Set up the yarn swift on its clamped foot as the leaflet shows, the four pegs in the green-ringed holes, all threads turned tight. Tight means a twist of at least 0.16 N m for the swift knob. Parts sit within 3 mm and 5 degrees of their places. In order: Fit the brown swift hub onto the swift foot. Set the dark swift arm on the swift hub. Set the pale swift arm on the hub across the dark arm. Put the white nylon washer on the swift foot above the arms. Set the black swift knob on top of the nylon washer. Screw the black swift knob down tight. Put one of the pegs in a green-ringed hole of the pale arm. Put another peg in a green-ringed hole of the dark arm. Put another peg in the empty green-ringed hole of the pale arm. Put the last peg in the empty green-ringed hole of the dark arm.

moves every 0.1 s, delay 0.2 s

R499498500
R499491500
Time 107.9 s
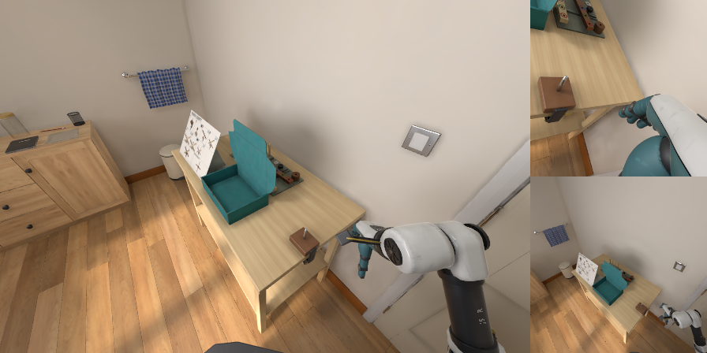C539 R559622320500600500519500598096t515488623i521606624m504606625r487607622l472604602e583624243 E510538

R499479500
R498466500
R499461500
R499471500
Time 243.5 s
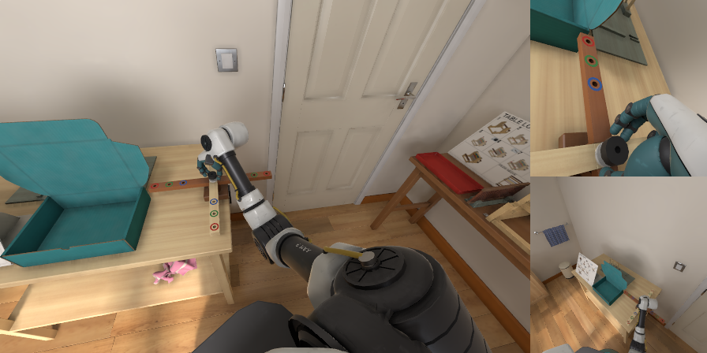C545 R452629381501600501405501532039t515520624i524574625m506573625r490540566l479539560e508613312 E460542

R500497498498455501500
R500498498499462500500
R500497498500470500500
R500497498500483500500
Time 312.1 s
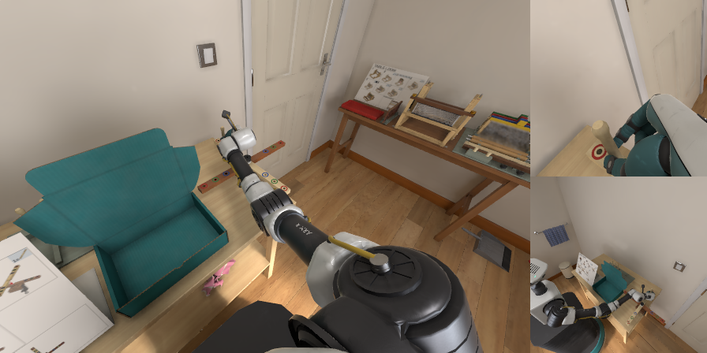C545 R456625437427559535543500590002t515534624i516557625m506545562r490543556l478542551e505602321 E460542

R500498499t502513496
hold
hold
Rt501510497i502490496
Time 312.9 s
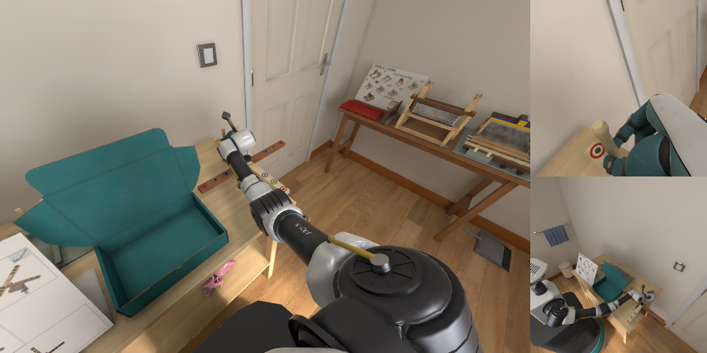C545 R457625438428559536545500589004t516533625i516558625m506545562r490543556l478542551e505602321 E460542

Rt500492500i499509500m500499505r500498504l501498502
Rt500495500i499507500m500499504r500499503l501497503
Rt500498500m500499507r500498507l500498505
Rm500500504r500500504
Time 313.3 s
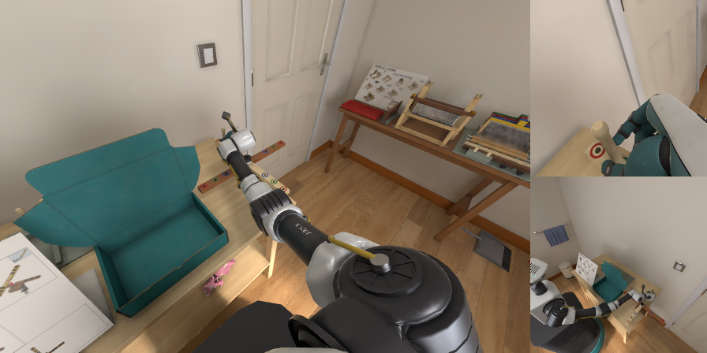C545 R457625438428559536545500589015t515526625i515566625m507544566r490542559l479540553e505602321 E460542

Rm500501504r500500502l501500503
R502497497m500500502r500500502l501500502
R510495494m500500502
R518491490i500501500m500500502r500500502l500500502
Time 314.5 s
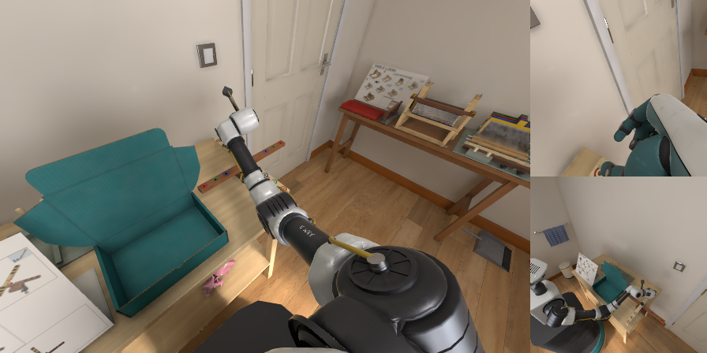C545 R462597433433559544555500584016t515526625i515569625m507544574r490540566l479539559e507602322 E460542

R490442500500506500500
R489443500500506500500
R488442501501507500500
R487442501500507500500
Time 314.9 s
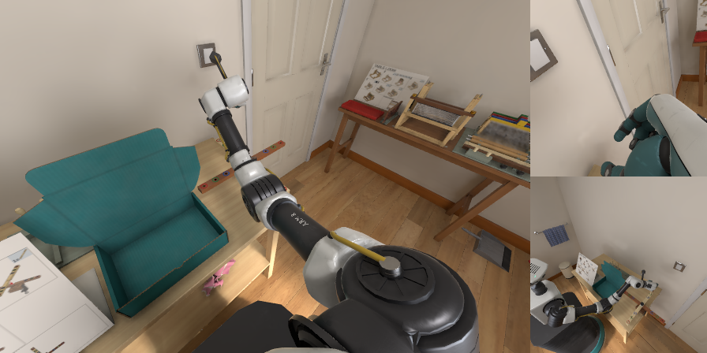C545 R459574434436559549561500579016t515526625i515569625m507544574r490540566l479539559e497589326 E460542

R487443500500507500500
R488444500500506500500
R490450500501506499500
R491459500501505500500
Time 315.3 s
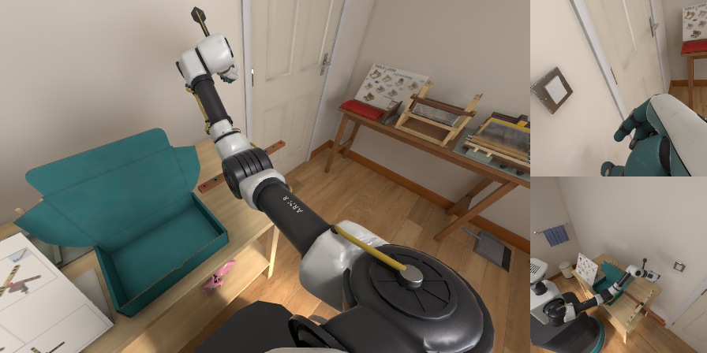C545 R454552436441559555569500573016t515526625i515569625m507544574r490540566l479539559e488570328 E460542

R494475499500503500500
hold
hold
hold
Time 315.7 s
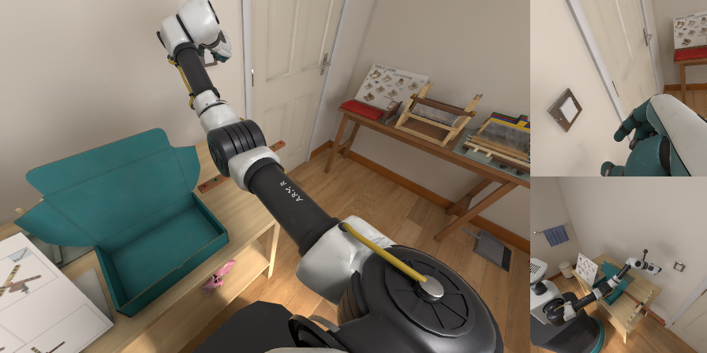C545 R451541436444560558572500569016t515526625i515569625m507544574r490540566l479539559e485557328 E460542

hold
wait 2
R501498497
hold
hold
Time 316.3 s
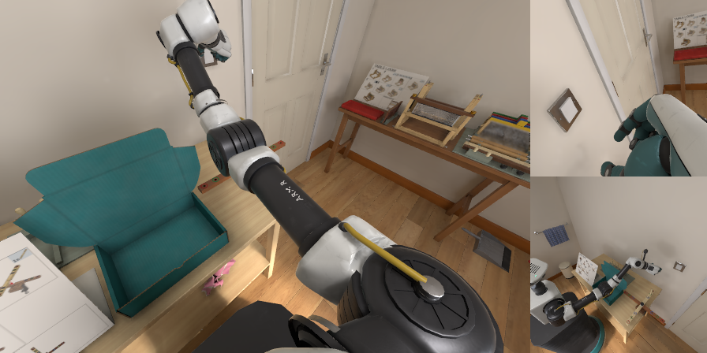C545 R452541436444559558572500569016t515526625i515569625m507544574r490540566l479539559e485558328 E460542

hold
B500501500
B500505499
B499511499
B498516498
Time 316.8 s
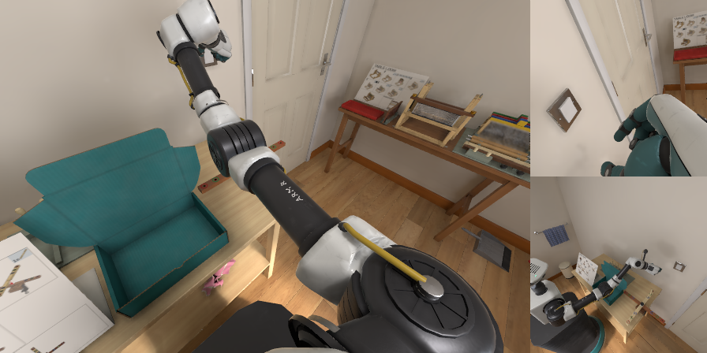C545 R452541436444559558572500569016t515526625i515569625m507544574r490540566l479539559e484558327 E460542

B498522498
B498527497
B497532496
B497537496
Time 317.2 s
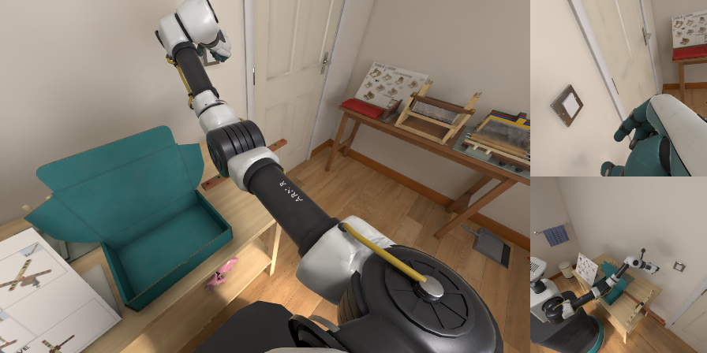C545 R451541435444559558572500570016t515526625i515569625m507544574r490540566l479539559e483558326 E460542

B497543495
B496546494
B496551494
B496555494
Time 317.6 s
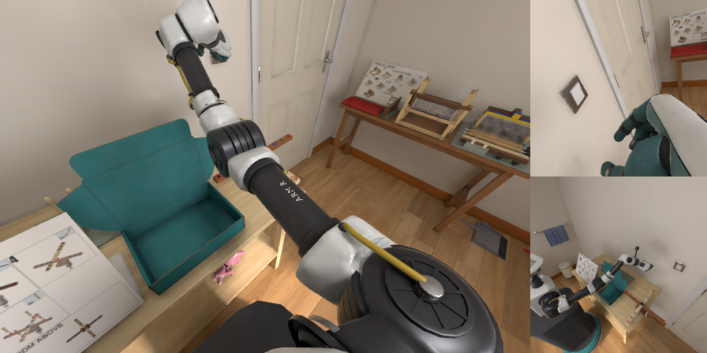C545 R451541436444559558572500569016t515526625i515569625m507544574r490540566l479539559e482558325 E460542

B495558494
B495561493
B495565492
B495567492
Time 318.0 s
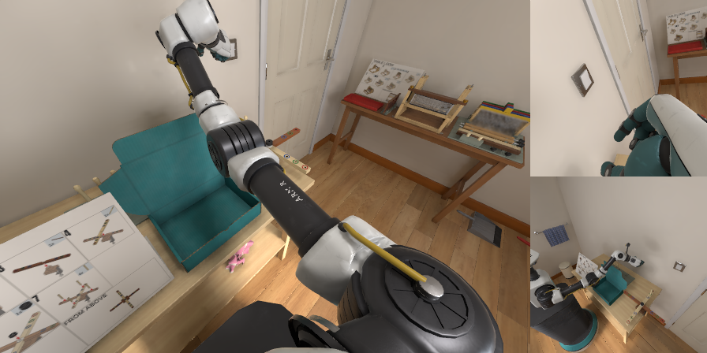C545 R451541436444559558572500570016t515526625i515569625m507544574r490540566l479539559e482558325 E460542

B494569492
B494569492
B494571492
B495573492
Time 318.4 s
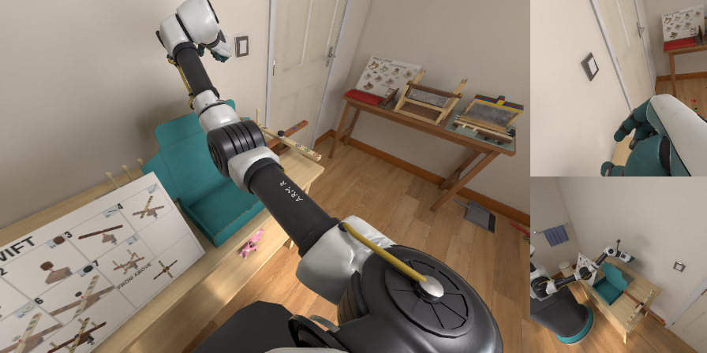C545 R451541436444559558572500570016t515526625i515569625m507544574r490540566l479539559e482558325 E460542

B495572492
B494572492
B494572492
B494571492
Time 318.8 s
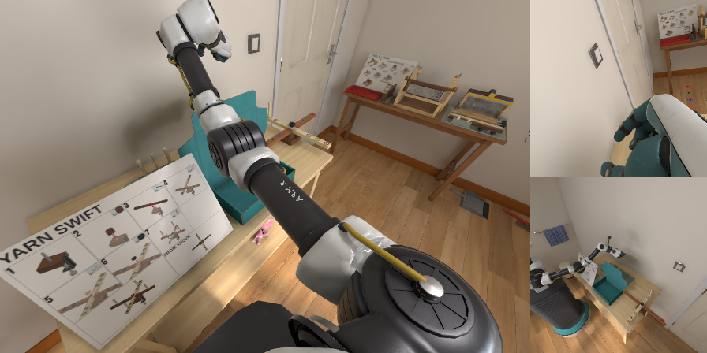C545 R452541436444559558572500569016t515526625i515569625m507544574r490540566l479539559e482558325 E460542

B495569492
B495568492
B495565492
B495563493
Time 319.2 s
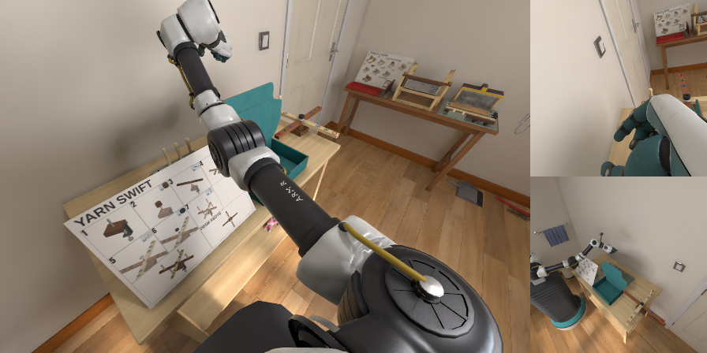C545 R452541436444559558572500569016t515526625i515569625m507544574r490540566l479539559e483558326 E460542

B495559493
B495556494
B496552494
B496548494
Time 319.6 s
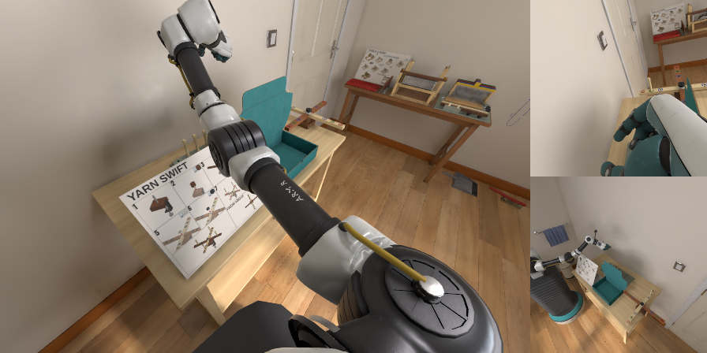C545 R452541436444559558572500569016t515526625i515569625m507544574r490540566l479539559e483558326 E460542

B496543495
B497539496
B498533496
B498528497
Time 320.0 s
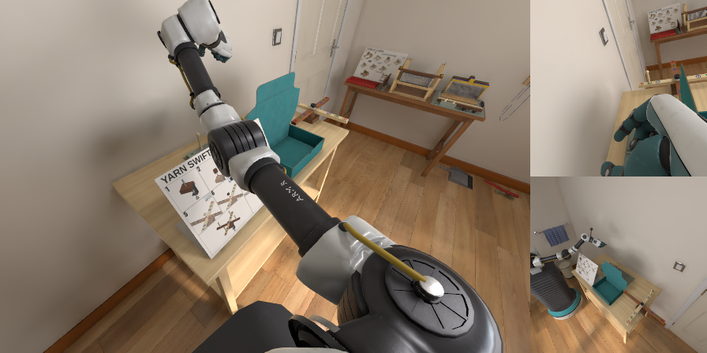C545 R452541436444559558572500569016t515526625i515569625m507544574r490540566l479539559e484558327 E460542

B498524498
B498518498
B499513498
B499507499
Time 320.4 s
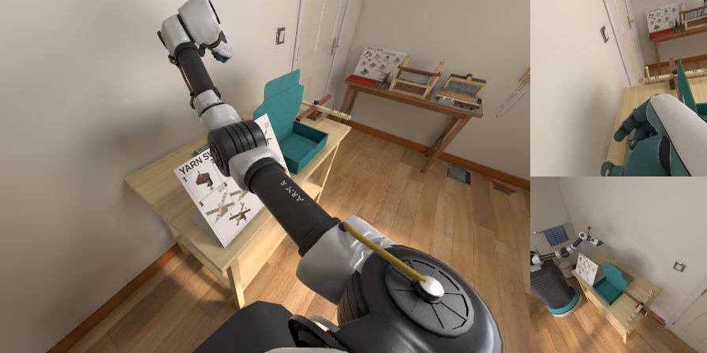C545 R452541436444559558572500569016t515526625i515569625m507544574r490540566l479539559e485558328 E460542

B501503499
B504503497
B509507494
B515512491
